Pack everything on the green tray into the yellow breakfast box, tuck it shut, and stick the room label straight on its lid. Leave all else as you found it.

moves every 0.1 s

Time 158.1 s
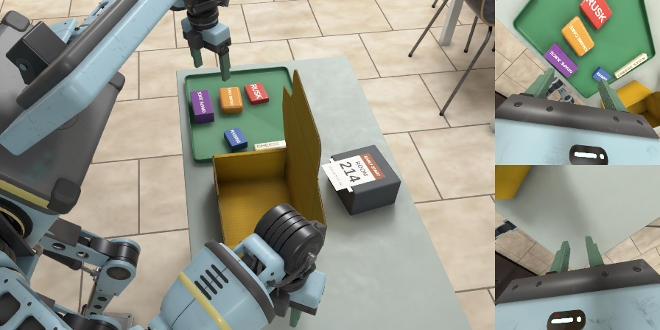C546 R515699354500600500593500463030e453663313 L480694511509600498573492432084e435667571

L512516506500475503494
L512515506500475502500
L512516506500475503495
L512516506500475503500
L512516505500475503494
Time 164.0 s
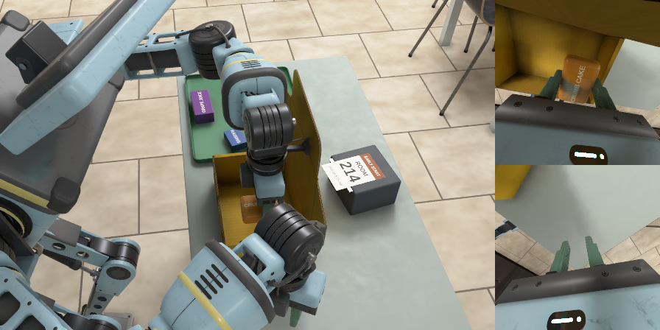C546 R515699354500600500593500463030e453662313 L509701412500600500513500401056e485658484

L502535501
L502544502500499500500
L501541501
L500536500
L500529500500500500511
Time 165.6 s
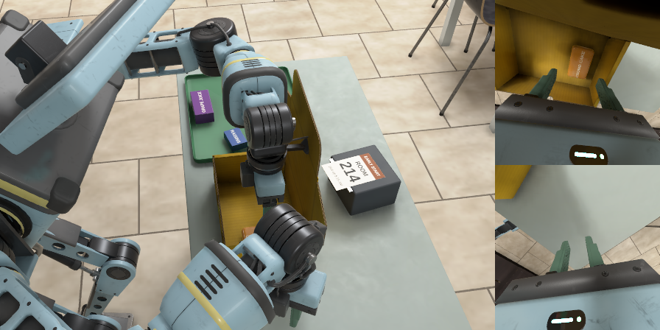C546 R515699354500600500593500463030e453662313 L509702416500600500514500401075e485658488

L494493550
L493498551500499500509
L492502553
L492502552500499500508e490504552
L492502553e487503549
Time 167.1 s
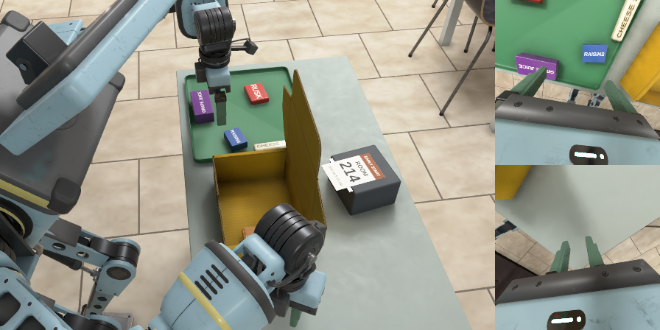C546 R515699354500600500593500463030e453663313 L482705494500600500519500402110e450667563

L468507542500499500500
L469507541
L471506538
L482504524
L494501508
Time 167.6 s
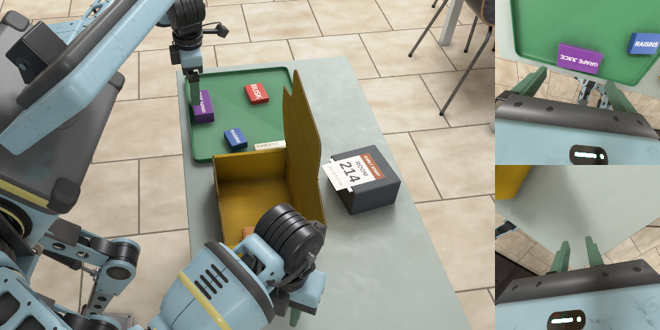C546 R514699354500600500593500463030e453663313 L467709514500600500520499402110e424673575

L500500500
hold
L500500500500499500500
hold
hold
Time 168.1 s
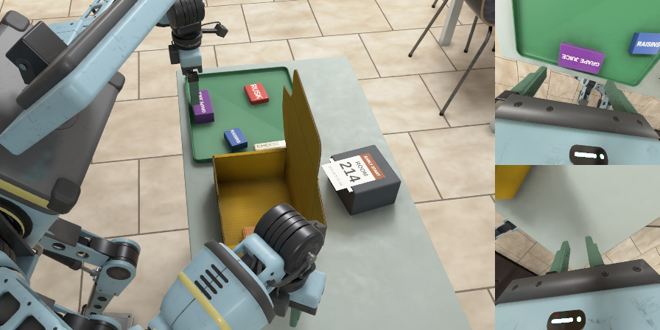C546 R514699354500600500593500463030e453663313 L467709514500600500521500402110e424673575

L511517501
L519534502500501500500
L514542502
L505538500
L500523500
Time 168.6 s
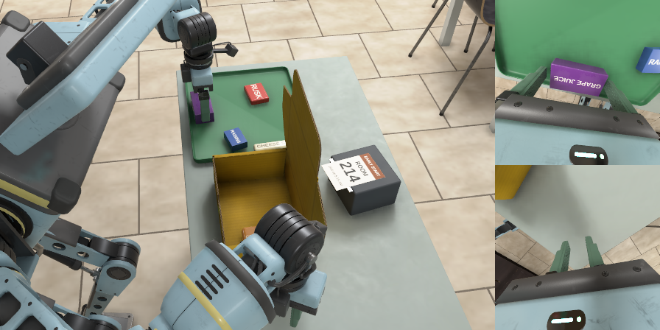C546 R515699354500600500593500463030e453663313 L472724515500600500520500402110e425676575

L500508500
hold
L500500500500500500497
hold
L500499500500500500497
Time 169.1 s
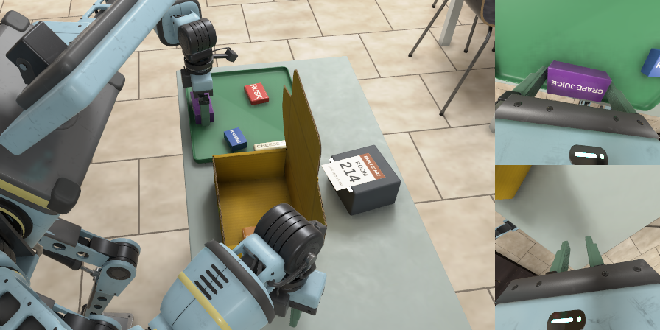C546 R515699354500600500593500463030e453663313 L472726515500600500520500402107e424676575

hold
L500500500500500500497
hold
L500500500500500500497
hold
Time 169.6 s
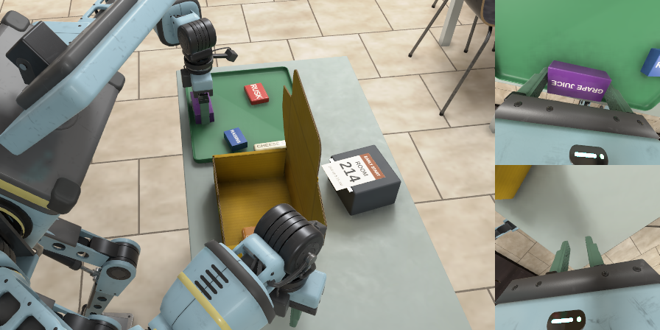C546 R515699354500600500593500463030e453663313 L472726515500600500520500402097e424676575

L500500500500500500497
hold
L500500500500500500497
hold
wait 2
L501478498500500500497
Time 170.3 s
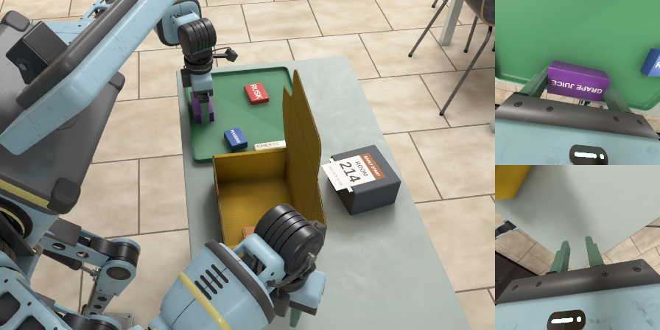C546 R515699354500600500593500463030e453663313 L472726515500600500520500402094e424676575

L503457494
L506451485
L510456476
L515466466500501500500
L518476460
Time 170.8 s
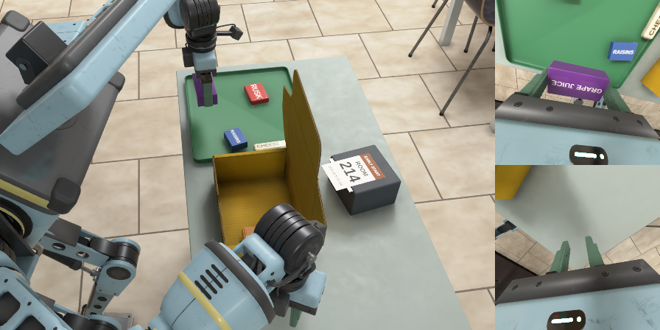C546 R515699354500600500593500463030e453663313 L476704505500600500519500402093e440670570

L519485455500501501500
L520493453e542477466
L521499452500501500500e538478465
L521500452500501499500e537486462
L520501453e535492459
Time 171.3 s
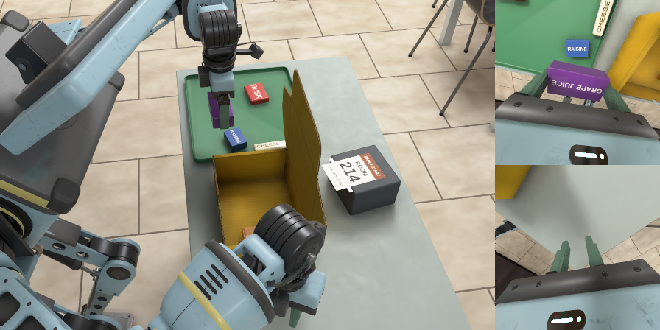C546 R514699354500600500593500463030e453663313 L487700479499600500518500402093e464662551

L521501452500501499500
L521501452
L521501452500502500500
L521501452
L521501452e518496454
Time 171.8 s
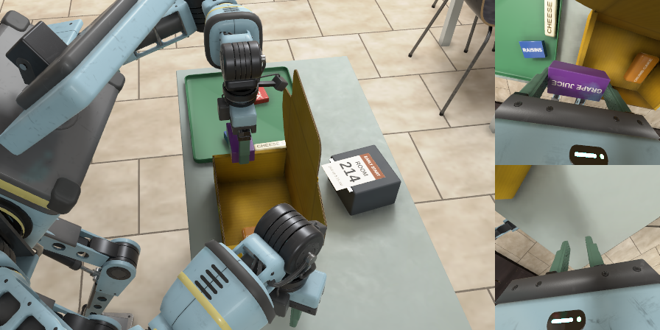C546 R515699354500600500593500463030e453663313 L498701456499600501515501401093e479659526

L521500452499501499500e515495452
L519500455e511496455
L512500472
hold
hold
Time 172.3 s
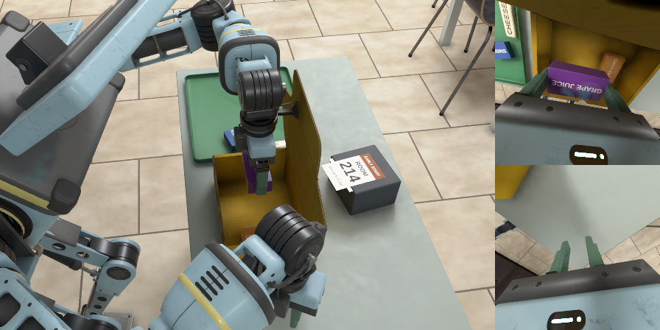C546 R515699354500600500593500463030e453663313 L506701435500600500514500401093e484658508

hold
hold
hold
L500518501
L500536501
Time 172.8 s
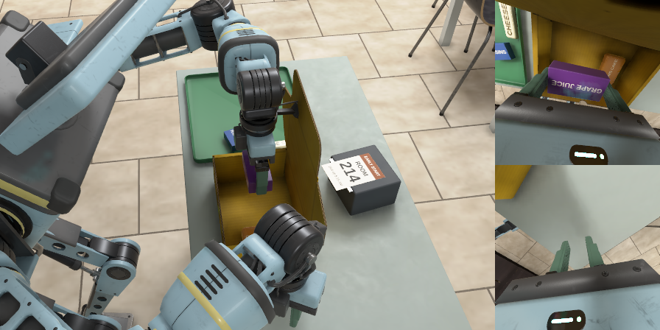C546 R514699354500600500593500463030e453663313 L506704436500600500514500401093e484659509

L500544501
L500541501500501500500
L499536501e502516501
L499530500500500500512e501512501
L500516500
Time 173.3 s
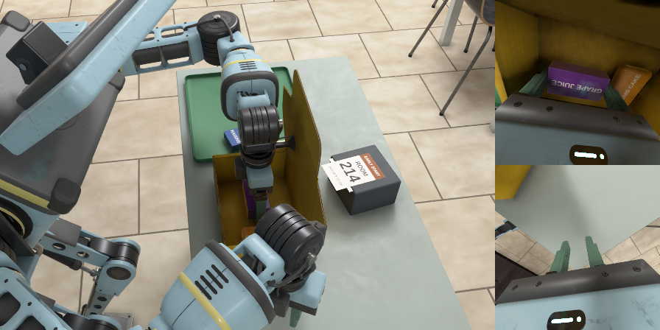C546 R515699354500600500593500463030e453663313 L506725436500600500513500401100e486670511

L500505500
hold
hold
hold
L500478500
L500456500
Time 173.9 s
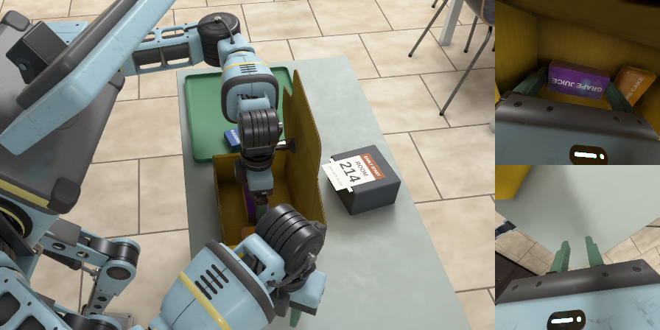C546 R515699354500600500593500463030e453663313 L506723436500600500514500401105e486669511

L499447500
L498450504500502500488e496474501
L497464520500508500500e493481515
L496478537500515500483e490492533
L494493548500519501500e487502544
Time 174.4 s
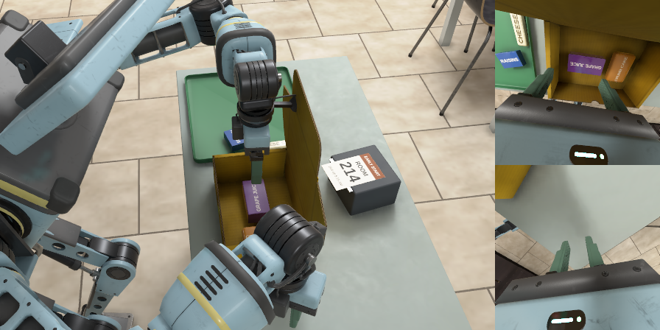C546 R514699354500600500593500463030e453662313 L505702442501600500506500400086e482659517

L494500550500521501491
L495503551500521500500
L496504551500521500496
L498505552500521500500
L500505552500521500500e475507538
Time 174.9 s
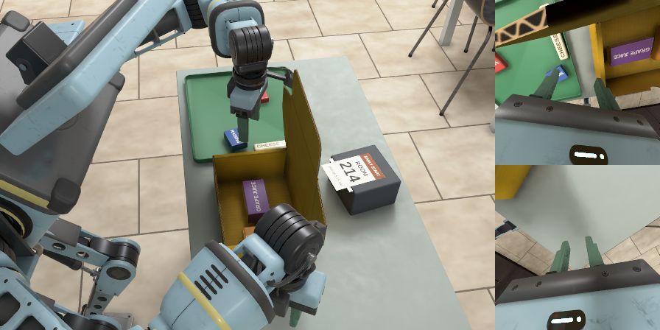C546 R515699354500600500593500463030e453663313 L502702472500600499463499407067e472664541

L501505551500521500500
L502505552500522500500
L503506552501522500500
L504505551501521500500
L504505551500521500500
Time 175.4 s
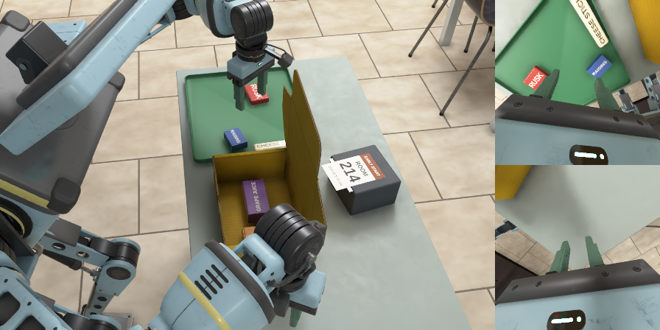C546 R515699354500600500593500463030e453663313 L503705500500600500430500428067e457669559

L504505551500521500500e470504523
L503506551500521500500
L504506551500521499500
L504506552500522499500
L503505547500520499500
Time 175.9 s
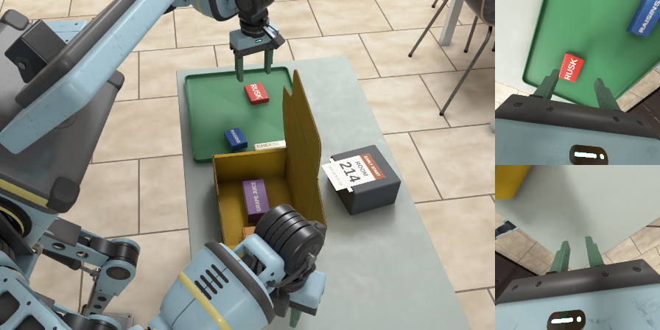C546 R515699354500600500593500463030e453662312 L505708528500600499408500461067e442672569

L502503529501512500500
L501501510501505500500
hold
hold
hold
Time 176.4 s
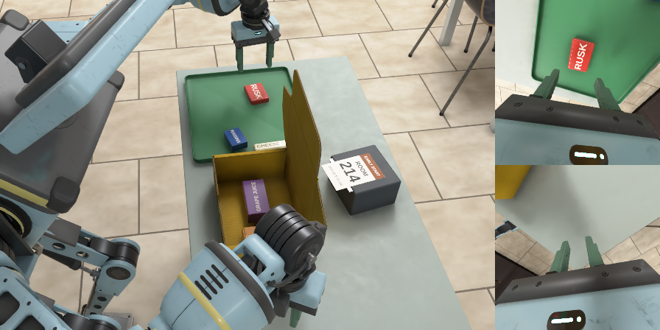C546 R515699354500600500593500463030e453662312 L506709536500600500404500472067e439673570

L502518490500500500497
L504535481
L504542483
L502537491
L500523496
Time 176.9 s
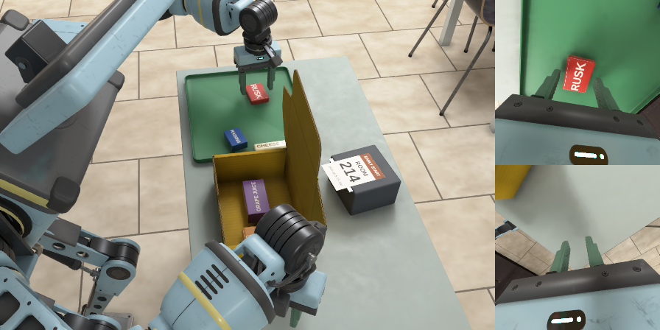C546 R515699354500600500593500463030e453662313 L507724530500600500404500472064e441677569

L500508499
hold
L500499500500499500497
hold
L500499500500500500497
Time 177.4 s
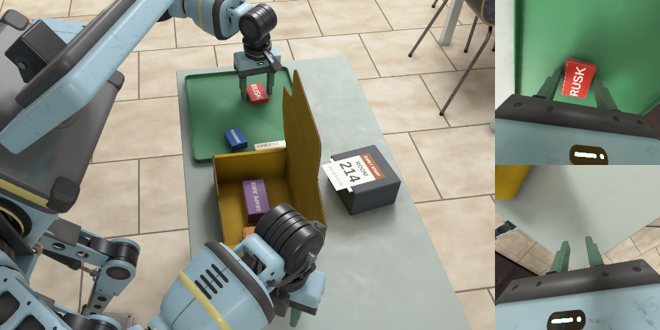C546 R515699354500600500593500463030e453662313 L507726529500600500404500471061e441678569

L500500500
L500500500500500500497
hold
L500500500500500500497
hold
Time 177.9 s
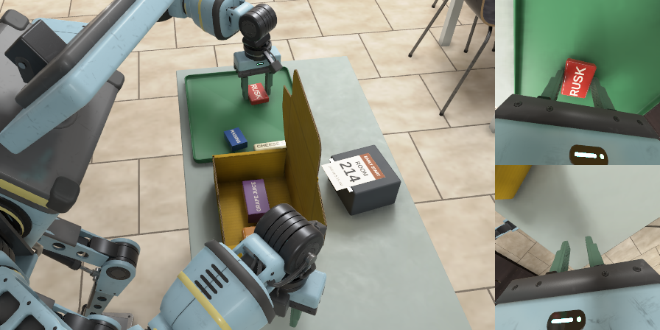C546 R515699354500600500593500463030e453662313 L507726529500600500404500471052e441678569

L500500500500500500497
hold
L500500500500500500497
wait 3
L500477497500499500500e501491500
L500454492500498500500e508485496
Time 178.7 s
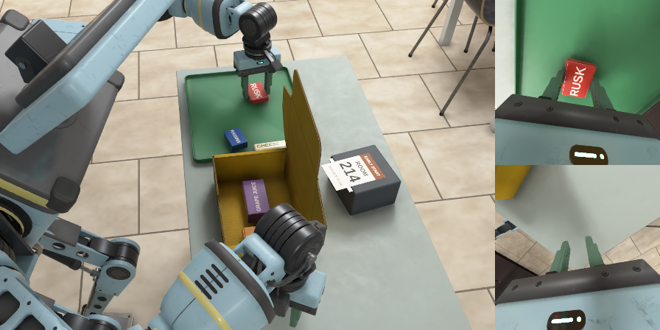C546 R515699354500600500593500463030e453662313 L507726529500600500404500471050e442676569

L499448481500494500500e514485492
L498456470500489500500e520485488
L498467458500486501500
L498479451500483501500
L498489446500482500500
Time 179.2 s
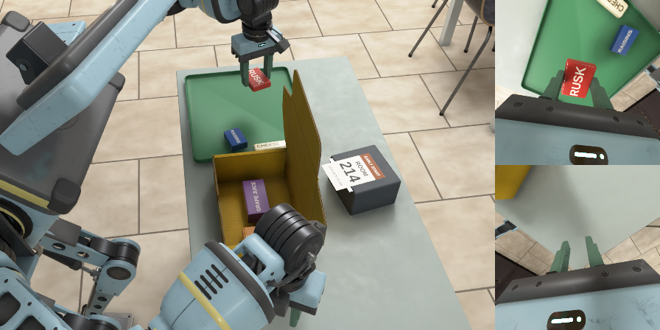C546 R515699354500600500593500463030e453663313 L506702511500600500413500451050e453669562

L498496445500481500500
L498500444500480501500
L499501444500480501500e530491468
L500501444500481500500e528490466
L500501444500480500500e527491463
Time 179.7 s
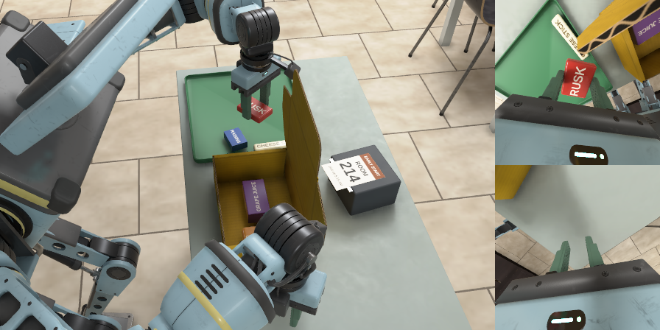C546 R515699354500600500593500463030e453663313 L506701481500600500435500424050e469665546

L500501444500480500500e526492460
L502500444500480500500e524492457
L502500444500481500500e521493454
L503500444499481500500e518494453
L503500444499480500500e515494451
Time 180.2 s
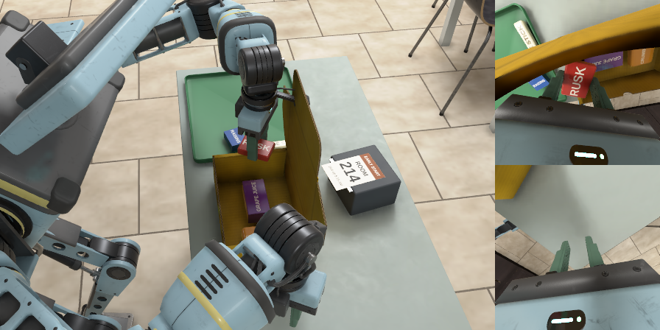C546 R515699354500600500593500463030e453663313 L507701450499600500467500405050e482660521

L504500445500480500500e512495449
L504500444500481499500e508494448
L503500444500481499500e504494448
L503500444500481500500e501496444
L503499448500482500500e497496447
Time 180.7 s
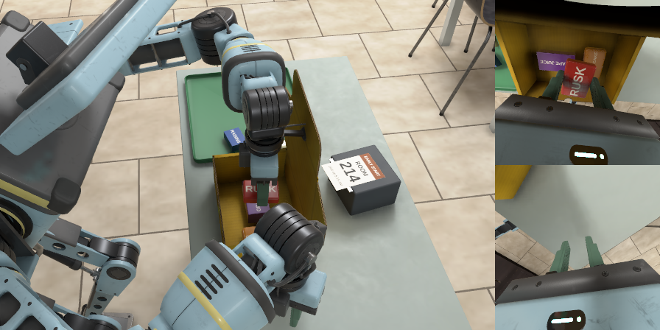C546 R515698354500600500593500463030e453662313 L509701420499600500503500400050e485657492

L502501468500489499500
L501500489499496499500
hold
hold
hold
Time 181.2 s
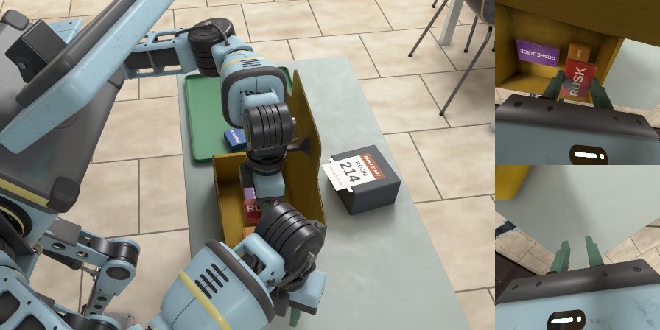C546 R515699354500600500593500463030e453662313 L509701411500600500514500401050e485657484

hold
L502520501
L503540501
L502544501
L501534500500499500511
